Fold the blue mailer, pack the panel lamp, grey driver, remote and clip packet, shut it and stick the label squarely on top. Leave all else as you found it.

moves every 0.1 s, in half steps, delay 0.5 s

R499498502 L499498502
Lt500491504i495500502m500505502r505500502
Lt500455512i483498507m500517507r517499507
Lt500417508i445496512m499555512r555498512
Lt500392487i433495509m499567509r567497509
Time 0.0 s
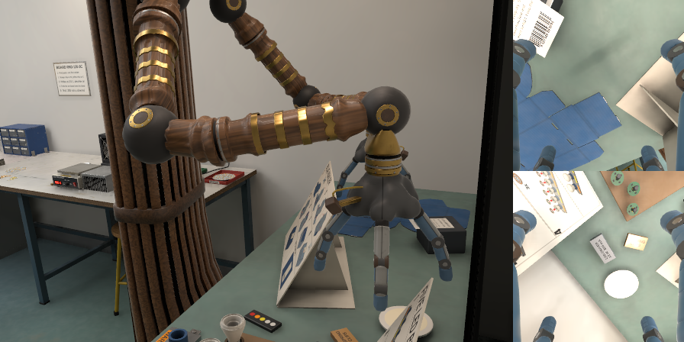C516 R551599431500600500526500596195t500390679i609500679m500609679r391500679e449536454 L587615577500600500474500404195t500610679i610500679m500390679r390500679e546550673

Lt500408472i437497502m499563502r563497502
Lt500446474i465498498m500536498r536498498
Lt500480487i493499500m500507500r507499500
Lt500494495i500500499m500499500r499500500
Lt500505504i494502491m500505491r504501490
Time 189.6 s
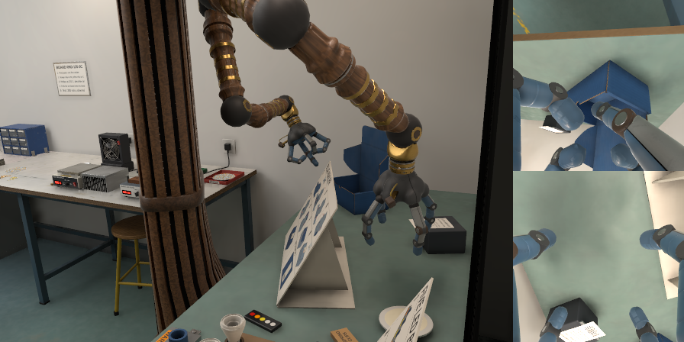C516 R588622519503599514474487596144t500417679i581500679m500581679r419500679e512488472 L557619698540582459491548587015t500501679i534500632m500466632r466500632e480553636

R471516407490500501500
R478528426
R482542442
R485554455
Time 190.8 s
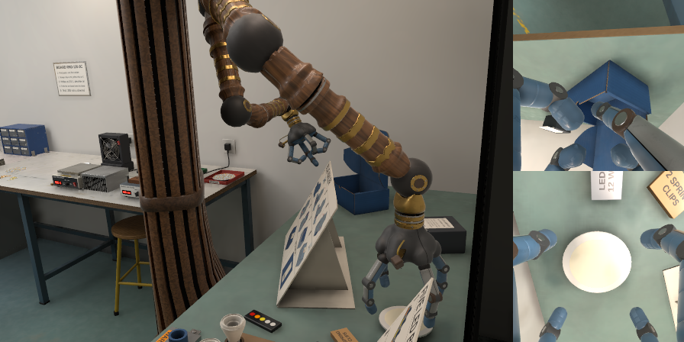C516 R576639467500600501472499596143t500419679i581500679m500582679r418500679e499498472 L557619698540582460491548588015t500501679i534500632m500466632r466500632e480553636

R498496502
Re510496501
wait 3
R502518504t500506500i496500500m500495500r505500500
R502538506
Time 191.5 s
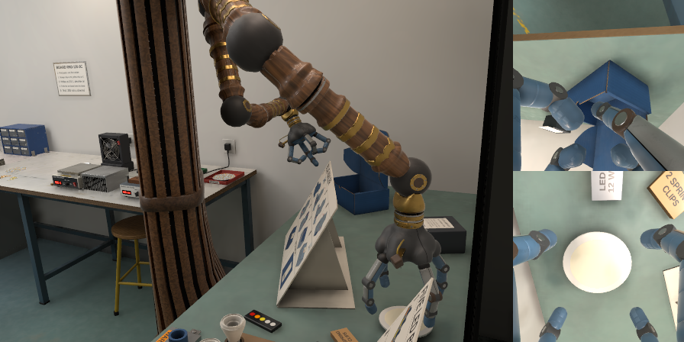C516 R576639467500600500472500596143t500419679i581500679m500582679r418500679e499497472 L557619698540582459491548587015t500501679i534500632m500466632r466500632e480553636

R502544506i496500500m500495500r505500500e506550523
R500538502i496500500m500496500r504500500e496554524
R498536502e500548522
R498532502
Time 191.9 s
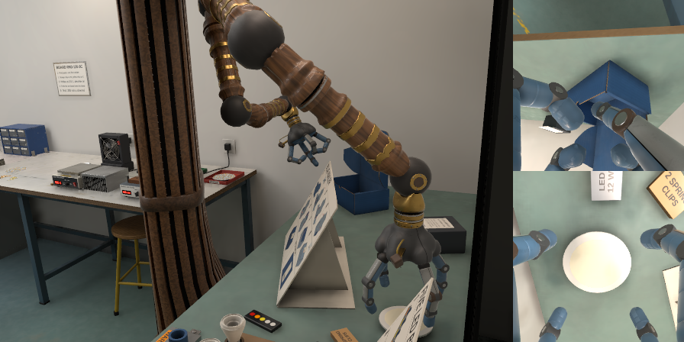C516 R576639467500600500472500596143t500419679i581500679m500582679r418500679e500496472 L557619698540582459491548587015t500501679i534500632m500466632r466500632e480553636

R498518502t500501500i496500500m500496500r504500500
R498504502i499500500m501500500r501500500
hold
Rm500501500r500499500
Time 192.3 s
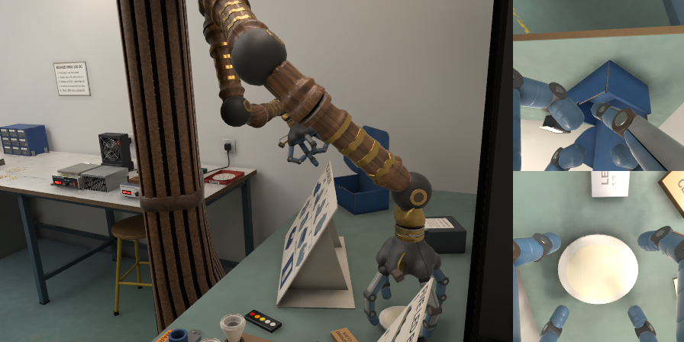C516 R577648468500600501472499596132t500424679i577500679m500576679r423500679e500506476 L557619698540582459491548587015t500501679i534500632m500466632r466500632e480553636

Rt500502500i497499500m500497500r503500500
Rt500508500i492499500m500491500r508500500
Rt500512500i488500500m500488500r512500500
Rt500512500i488500500m500488500r512500500
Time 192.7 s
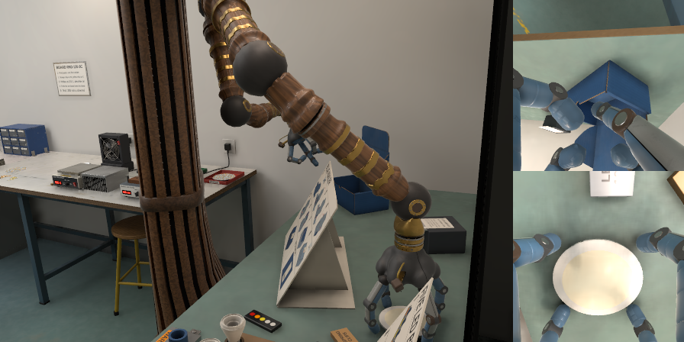C516 R577652468500600500472500596129t500425679i575501679m500573679r426500679e501510478 L557619698540582459491548587015t500501679i534500632m500466632r466500632e480553636

Rt500505500i489500500m500495500r505500500
Rt500498500i495500500m500501500r500499500
Rt500503499m500496499r504500499
Rt500508499i492500499m500490499r510500499
Rt500513498i486500498m500483498r516500498
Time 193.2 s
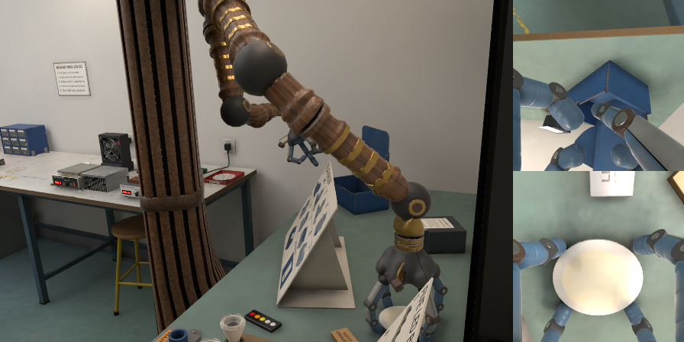C516 R577652468500600500472500596113t500434679i569500679m500566679r432500679e501510478 L557619698540582459491548587015t500501679i534500632m500466632r466500632e480553636

Ri484500498r517500498
hold
Rr515499498
Rm500483497
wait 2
R498482502
R498462502
R498436502
R498418504e484446473
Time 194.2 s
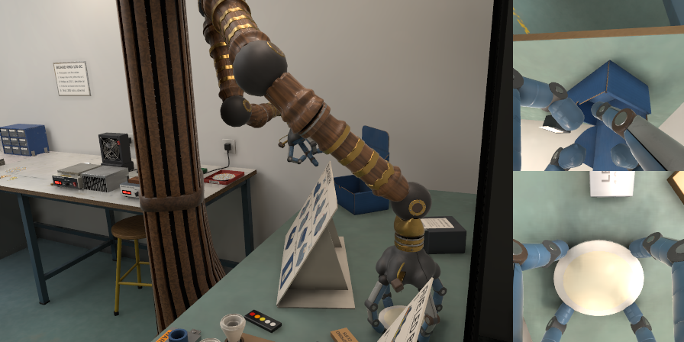C516 R577652468500600500472500596109t500436679i565500679m500565679r436500679e501510478 L557619698540582459491548587015t500501679i534500632m500466632r466500632e480553636

R496404502e484432469
R498396506
R506402525502502500500
R514412547502506500500
R519430572500508502500
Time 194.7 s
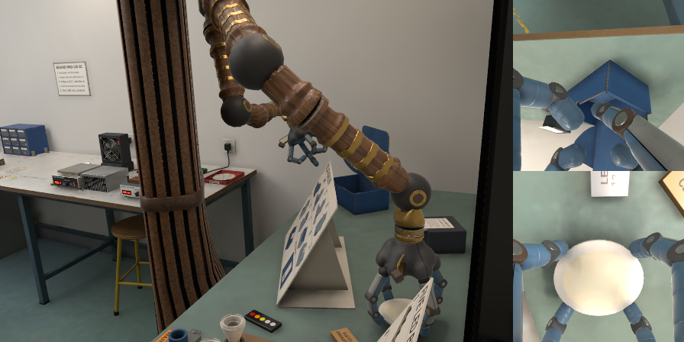C516 R577645468500600500472500596109t500436679i565500679m500565679r436500679e498505475 L557619698540582459491548587015t500501679i534500632m500466632r466500632e480553636

R523446588500510502500e528478500
R524460598502512500500e536484503
R524466600502512500500
R522470600502512500500
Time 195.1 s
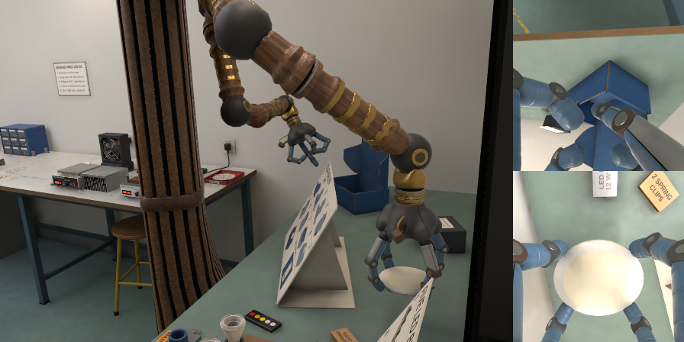C516 R577624470501600500473501596109t500436679i565500679m500565679r436500679e494490468 L557619698540582459491548587015t500501679i534500632m500466632r466500632e480553636

R522472600500512500500
R522476602500514500500
R522478604502514500500e553514520
R520480604502512500500e554514522
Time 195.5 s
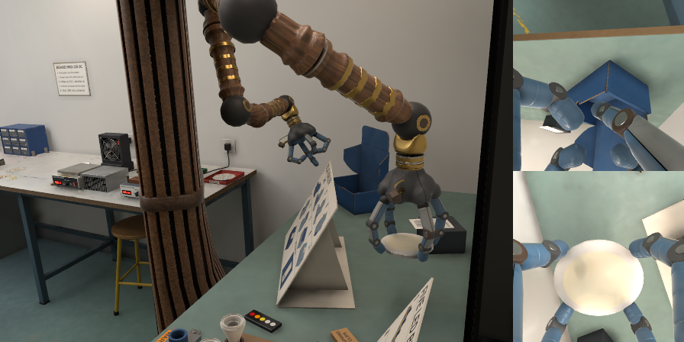C516 R583612488500600499481501598109t500436679i565500679m500565679r436500679e498483467 L557619698540582459491548587015t500501679i534500632m500466632r466500632e480553636

R518482604500512500500e552518524
R516484606500514500500e554524528
R516484606502514500500e556526532
R512486605502512500500e556526534
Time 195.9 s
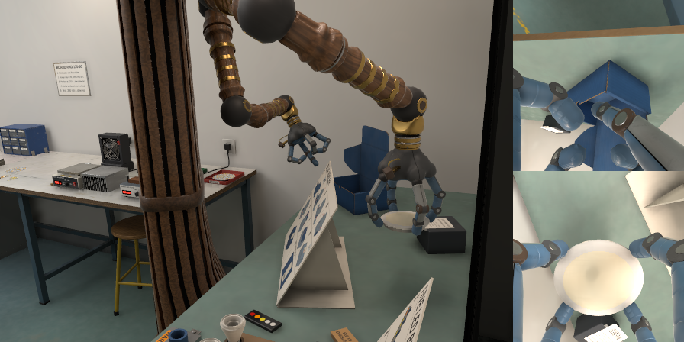C516 R588606509500600499491501600109t500436679i565500679m500565679r436500679e506485470 L557619698540582459491548587015t500501679i534500632m500466632r466500632e480553636

R510488605500512500500e557526539
R510488605500514500500e559526543
R506490607500514500500
R502490608500514498500
